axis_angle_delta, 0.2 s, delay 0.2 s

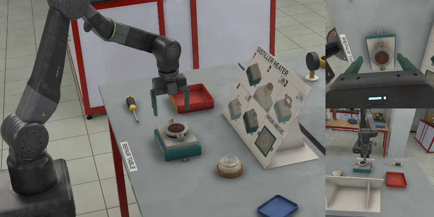R 557 105 137, 0 0 -100, 100 -2 0, 102. Base. Camera 161 -1527 1007, 19 87 -46, 96 -25 -7

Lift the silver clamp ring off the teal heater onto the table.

position: 0.7 -2.8 -1.9; rotation: -0.94 -0.33 -0.10 0.2
base: 0.0 0.0 0.0
